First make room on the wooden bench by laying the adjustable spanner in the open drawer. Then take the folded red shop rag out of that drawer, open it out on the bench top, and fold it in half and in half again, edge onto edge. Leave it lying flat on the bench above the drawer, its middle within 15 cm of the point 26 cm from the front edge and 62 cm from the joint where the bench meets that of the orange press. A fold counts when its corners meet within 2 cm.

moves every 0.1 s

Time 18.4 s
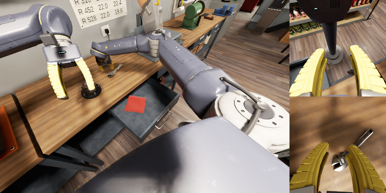C552 R428630424486586549596501526049e519562376 L446568306531563428413488452064e374535281

R512500502499519500500
R512499501499518499500
R513499501500518499500
R512499501500519499500
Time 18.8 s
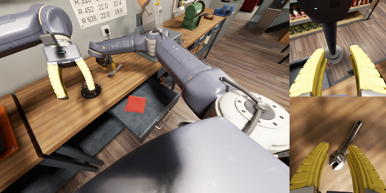C552 R433630424500586551600500500049e516560376 L446568306531563428413488452064e374535281

R512499502500519500500e489490497
R511499502500517500500e488486497
R509499501500513500500
R506499500499509500500
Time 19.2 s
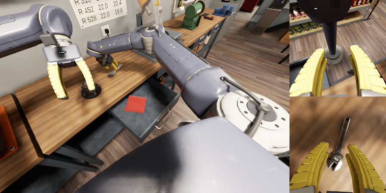C552 R438630425511586549597501478049e512556375 L446568306531563428413488452064e374535281

R504500500499505499500
hold
hold
hold
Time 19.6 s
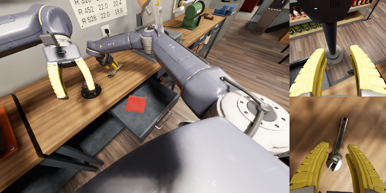C552 R438629425513587548597500475049e511556375 L446568306531563428413488452064e374535281

R501506503500504500500
R502511506500507500500
R503516507500509500500
R504516507501509501500
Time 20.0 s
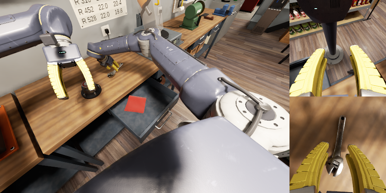C552 R439634427518587547594500465049e508559373 L446568306531563428413488452064e374535281

R503517504501506501500
R501515502500502500500
R500509500
R500504500
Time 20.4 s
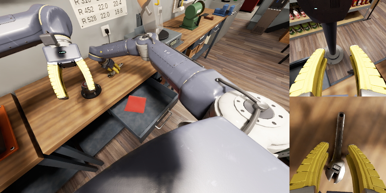C552 R440639428519587546592500462049e506564372 L446568306531563428413488452064e374535281

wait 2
R500500500
R500501500
R500502500
R500503500
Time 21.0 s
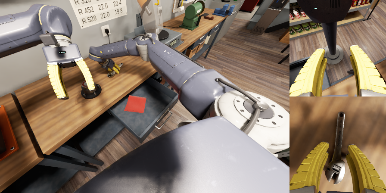C552 R440640428519587546592500462049e506564372 L446568306531563428413488452064e374535281

R500503500
R500503500
R500504500
hold
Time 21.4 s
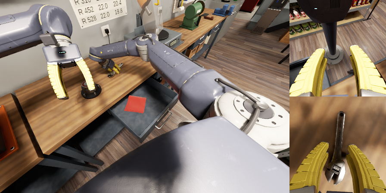C552 R440640428519587546592500462049e506564372 L446568306531563428413488452064e374535281

hold
R500505500500500500490
R500506500500500500490
R500507500500500500490
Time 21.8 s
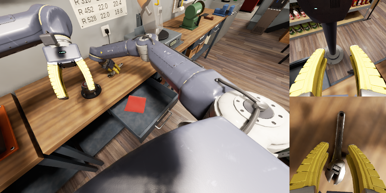C552 R440640428519587546592500462049e506564372 L446568306531563428413488452064e374535281

hold
hold
R500507500501500500460
R500507500501500500490
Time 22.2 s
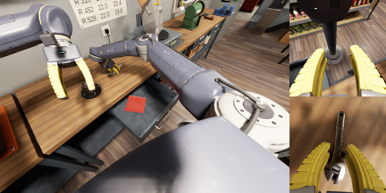C552 R440640428519587546592500462042e506564372 L446568306531563428413488452064e374535281

R500507500500500500490
R500507500500500500490
hold
R500507500500500500465
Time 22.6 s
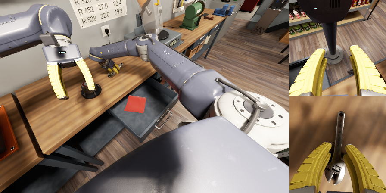C552 R440640428519587546592500462035e506564372 L446568306531563428413488452064e374535281

hold
hold
hold
hold
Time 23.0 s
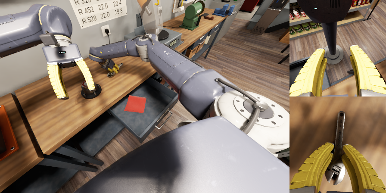C552 R439640428519587546592500462022e505564372 L446568306531563428413488452064e374535281

hold
R501505500
R501503500
R501501500
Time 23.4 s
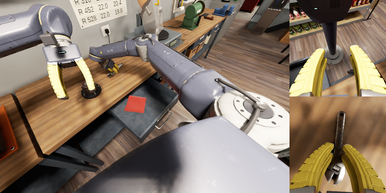C552 R440640428519587546592500462022e506564372 L446568306531563428413488452064e374535281

R501498500 L501500500499500500500
R501494500 L504498498494498498500
R500488500 L508496497488495495500
R502478498 L512494496481492492500
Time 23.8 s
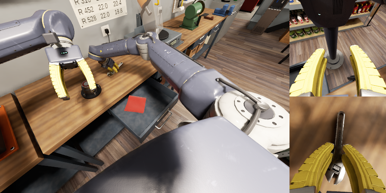C552 R440637428519587546592500462022e506563372 L448567305537552423415486450064e374538281

R506469495 L516492498474491491500
R515465490500498500500 L519491502469490490500
R524467486500495500500 L522491507466489490500
R533478484500490500500 L528496516466485492500e508549503
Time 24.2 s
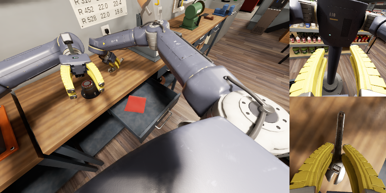C552 R447624424516586548594501467022e517553376 L457563306553510416420473446064e377557284

R538489483499485500500 L535502524467481495500e506541500
R543498481499482500500 L540510531473475500500e501528496
R546501480499481499500 L543516535480471505500e495517493
R548502479499480499500 L544520537486469509500e491508491
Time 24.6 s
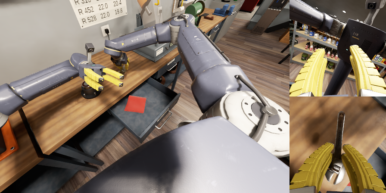C552 R463623416505586550599500488022e542548380 L471567317576486436438454437064e378569284

R548502479499480500500 L542524536490468511500e490503490
R548503478499481500500 L540527535493468512500e489501490
R548503478500481500500 L537529534495468512500e491499492
R548502479500481500500 L533529532496469512500
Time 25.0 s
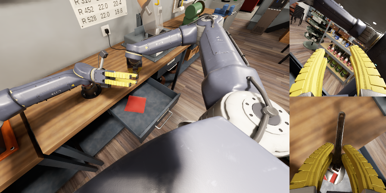C552 R485624406489586550598500520022e570548377 L490579333598496481483438424064e375570281

R548502479499481499500 L529530529497470512500
R548502479499481499500 L524530526498470512500
R547502479500481500500 L518530523499470512500
R548502478500481500500 L510529519500471512500
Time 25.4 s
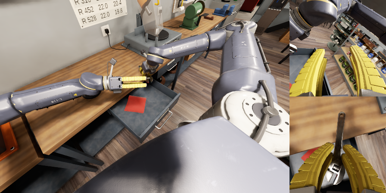C552 R505625397477586545588500547022e598550367 L500591343597512522524436427064e374570280

R547503478500481500500 L504528517500471511500
R544505480499481500500 L497527515499471511500
R541510482499481500500 L494526512499472511500
R535521485500485500500 L491526510498472512500e513486514
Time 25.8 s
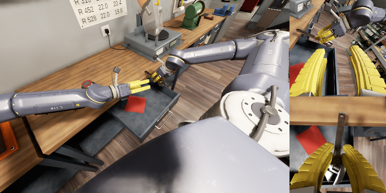C552 R523629389465586536572500569022e622553349 L499603349578526557560441445064e375565282

R528532488500490500500 L490528509497472513500e520490519
R517543493 L489529509495472515500e528491524
R508551497 L489531509492472515500
R501554499 L489535508488471516500
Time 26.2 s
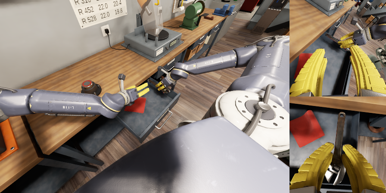C552 R529648386463586534568500573022e626556345 L494615353544545578585452480064e386563291

R498554501e477511522 L490538506484470517500
R496551504e473513523 L491537504479472518500
R493547507 L492535501475473517500
R494538505 L492529496472475514500
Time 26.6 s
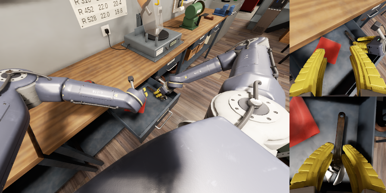C552 R527669388463587534568500573022e615562355 L491631354500573568593475527064e407559303

R496529503e488520506 L494522491471476512500
R498521501e497522498 L495513490474480509500
R500518500e501522495 L498507490480485506500
R500510500e502513496 L498503493489492503500
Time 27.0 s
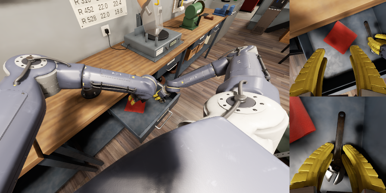C552 R526678388463586534568500573022e612570355 L489636350477589538584498554064e424551308

Re501505498 L499501497496497501500
hold
hold
R501501500500499500527 L500505503
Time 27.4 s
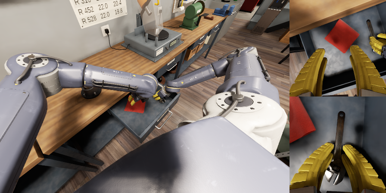C552 R526678389463586534568500573022e613571355 L489636350476590537583500555064e425551308

R501499500 L499511505e499518499
L499517508e498530498
R500498500 L499521509501499501500e500530498
R500497500 L498524510e503527498
